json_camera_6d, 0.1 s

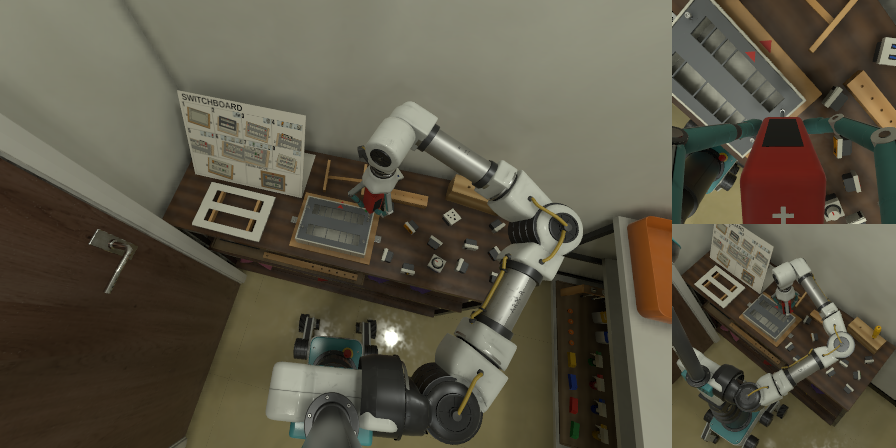R 108 -57 847, 1 34 94, 100 -5 1, 39, tips 0 -29 198, 24 12 198, -20 10 197. Base. Camera 954, 0 -36 -93
{"arm": {"position": [0.108, -0.057, 0.847], "rotation": [-0.046, -0.938, 0.344, 0.999, -0.046, 0.010], "gripper": 0.039, "thumb": [0.000, -0.029, 0.198], "index": [0.024, 0.012, 0.198], "middle": [-0.020, 0.010, 0.197]}, "base": [0.000, 0.000, 0.000]}

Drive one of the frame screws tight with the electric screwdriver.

{"arm": {"position": [0.108, -0.056, 0.846], "rotation": [0.356, -0.878, 0.320, 0.934, 0.330, -0.133], "gripper": 0.024, "thumb": [0.001, 0.004, 0.187], "index": [-0.013, -0.022, 0.176], "middle": [0.001, -0.005, 0.189]}, "base": [0.000, 0.000, 0.000]}
